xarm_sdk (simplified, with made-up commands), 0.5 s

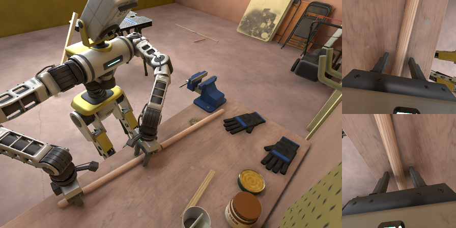R 355 -457 15, 0 0 -100, 95 -31 0, 55. L 436 -209 16, -8 -25 -97, -95 31 0, 55. Camera 766 -557 708, -37 63 -68, 83 55 6
right.set_servo_cartesian([355.4, -457.2, 15.0, 179.9, 0.2, 71.7])
right.set_gripper_position(423)
left.set_servo_cartesian([436.2, -208.8, 16.0, 179.9, -15.1, -108.3])
left.set_gripper_position(423)

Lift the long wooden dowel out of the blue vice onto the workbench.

right.set_servo_cartesian([355.6, -457.5, 94.8, 179.8, 0.2, 71.6])
right.set_gripper_position(732)
left.set_servo_cartesian([442.3, -188.9, 93.4, 180.0, -15.1, -108.3])
left.set_gripper_position(850)
